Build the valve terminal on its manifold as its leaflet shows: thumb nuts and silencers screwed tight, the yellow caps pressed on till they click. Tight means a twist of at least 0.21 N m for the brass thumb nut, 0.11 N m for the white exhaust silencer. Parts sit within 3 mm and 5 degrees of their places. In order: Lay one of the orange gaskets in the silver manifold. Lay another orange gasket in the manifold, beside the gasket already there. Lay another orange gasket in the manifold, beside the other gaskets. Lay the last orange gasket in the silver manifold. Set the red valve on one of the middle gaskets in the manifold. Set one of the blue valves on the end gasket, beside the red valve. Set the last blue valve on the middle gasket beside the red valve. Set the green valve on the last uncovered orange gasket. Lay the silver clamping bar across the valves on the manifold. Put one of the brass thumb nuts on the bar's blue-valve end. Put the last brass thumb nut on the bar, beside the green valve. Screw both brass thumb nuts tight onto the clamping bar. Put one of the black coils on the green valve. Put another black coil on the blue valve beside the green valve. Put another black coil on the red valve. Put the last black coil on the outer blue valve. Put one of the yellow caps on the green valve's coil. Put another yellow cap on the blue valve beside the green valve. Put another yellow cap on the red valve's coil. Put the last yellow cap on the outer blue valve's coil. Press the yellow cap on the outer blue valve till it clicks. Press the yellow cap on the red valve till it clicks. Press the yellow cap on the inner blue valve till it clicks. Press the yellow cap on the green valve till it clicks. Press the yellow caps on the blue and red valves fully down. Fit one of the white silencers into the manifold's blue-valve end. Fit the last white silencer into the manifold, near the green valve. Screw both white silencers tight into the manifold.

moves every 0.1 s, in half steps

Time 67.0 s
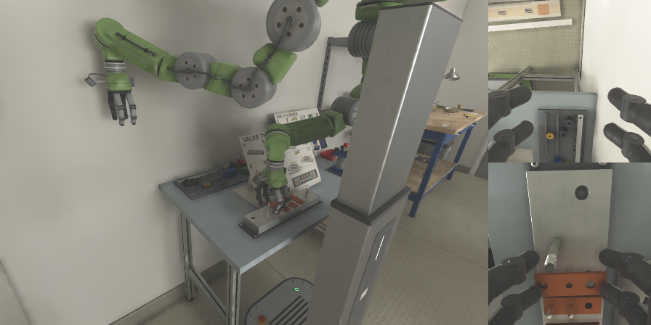C523 R532621433502600502436500577053t518466647i518534646m482536647r482465646e598541466 L401553453500600500436500576068t519542647i518458646m482458647r482541646e471510428

hold
R504506498m500479496
R504498498r500519498
R504488498m500478496
R503488500
R503494500r500520496
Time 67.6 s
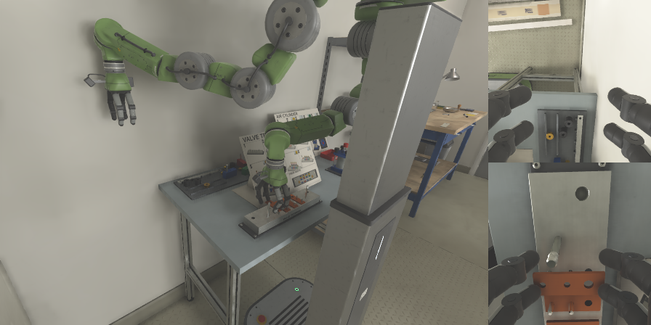C523 R532620433502600501436500577053t518466647i518534646m482534647r482463647e599540466 L400553453500600500436500576068t519542647i518458646m482458647r482541646e471510428

R504498501
Rr500521495
Rr500522495
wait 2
R503500500r500523494
hold
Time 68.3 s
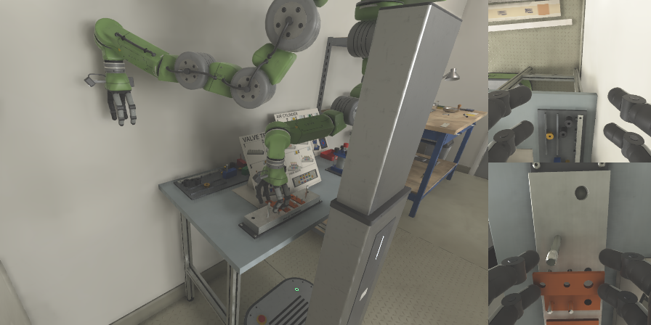C523 R532620433502600501436500577053t518466647i518534646m482535647r482464647e599540466 L401553453500600500436500576068t519542647i518458646m482458647r482541646e471510428

R503500500
Rm500479495r500523494
hold
R503502503m500479494r500523493
R505504504
R505506504r500524493
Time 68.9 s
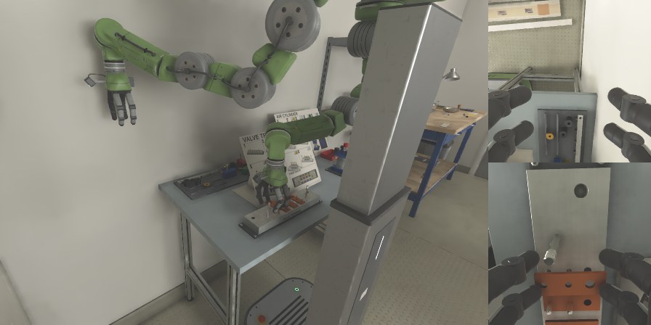C523 R533621433502600501436500577053t518466647i518534646m482536647r482465647e599541466 L401553453500600500436500576068t519542647i518458646m482458647r482541646e471510428

R503506503m500478494
R503506500m500477494
R503508500
R503510500m500476494
hold
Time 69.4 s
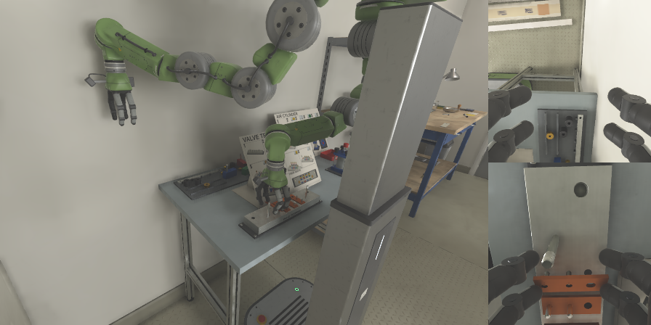C523 R533622433502600501436500577053t518466647i518534646m482537647r482465646e599541466 L401553453500600500436500576068t519542647i518458646m482458647r482541646e471510428

Rm500475494
hold
Rm500474493
R503510500
R503524500
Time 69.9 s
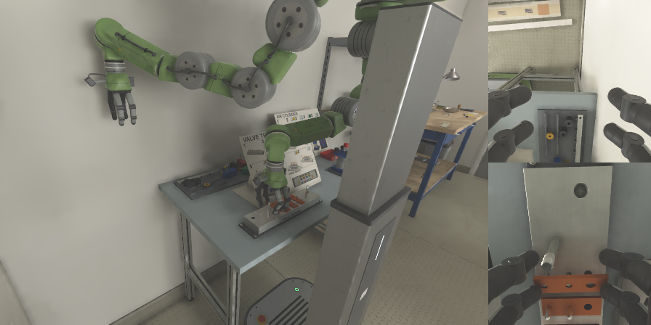C523 R533623433502600501436500577053t518466647i518534646m482536646r482465646e599541466 L401553453500600500436500576068t519542647i518458646m482458647r482541646e471510428

R504530501m500473493
R504520501
hold
Rm500473493
Rr500525495
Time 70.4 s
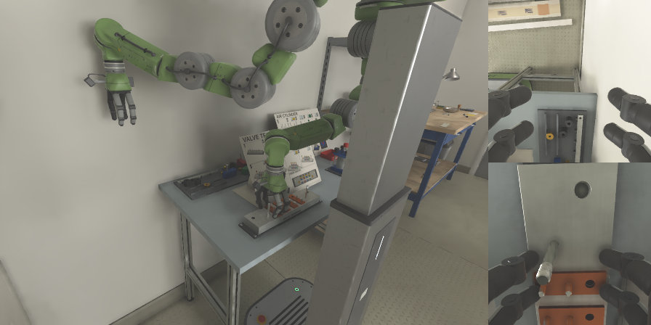C523 R533626433502600501436500577053t518466647i518534646m482536646r482465646e598543466 L401553453500600500436500576068t519542647i518458646m482458647r482541646e471510428

Rt500494500i500506501m500478495r500519496
R503502500500498500500t500492500i500508501m500481496r500516497
Ri500507500m500482496r500515497
R504500501500502500500m500483496r500514497
Rm500485497r500513498
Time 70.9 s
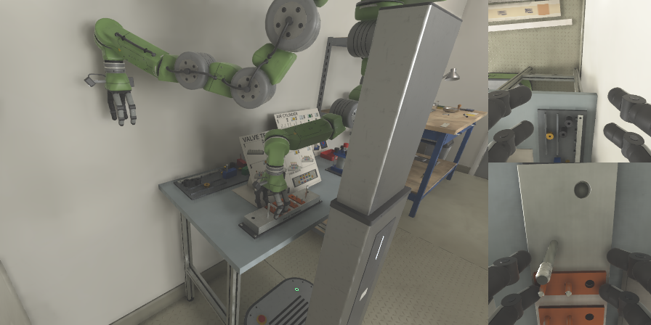C523 R533626434502600501437500577068t518458647i518542647m482536646r482464646e598543466 L401553453500600500436500576068t519542647i518458646m482458647r482541646e471510428

Rm500486497r500511498
Rm500487497r500510498
Rm500488497r500509498
Rm500489497r500508498
Rm500491498r500507499
Rm500492498r500506499
R503498500m500493499r500505499
Rm500494499r500504500
Rm500495499r500502500
Rm500497500r500501500
Rm500498500r500500499
Rt500497500i500503500m500502500r500496500
Rm500504500r500494500
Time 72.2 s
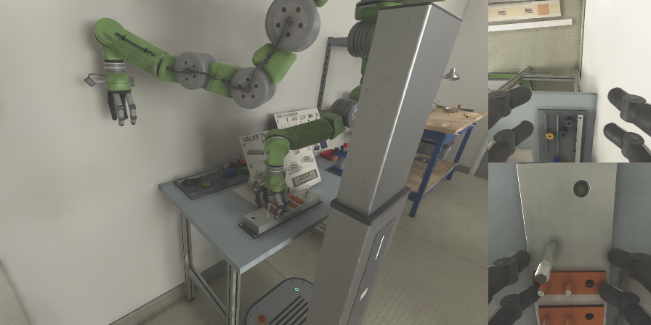C523 R533626434502600501437500577069t518458647i518542646m482536646r482463646e598543466 L401553453500600500436500576068t519542647i518458646m482458647r482541646e471510428

Rm500506501r500493501
Rm500507501r500494501
Rm500506500r500496500
Rm500504500
R503500500
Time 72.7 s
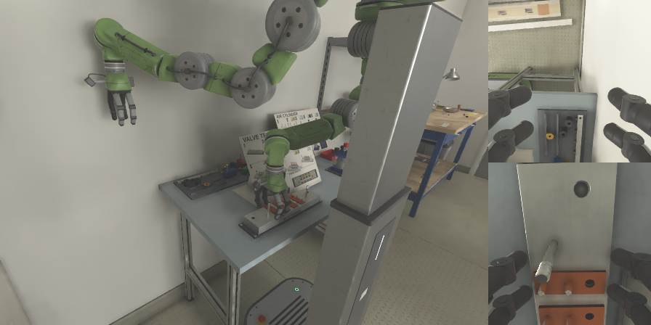C523 R533626434502600501437500577073t518455647i518545646m482543647r482456647e598543466 L401553453500600500436500576068t519542647i518458646m482458647r482541646e471510428

hold
hold
R503478500t500503500i500497500m500497500r500503500
R503460500t500506500i500491500m500491500r500509500
R503470500t500502500i500498500m500498500r500502500
Rt500507499i500490499m500490499r500511499
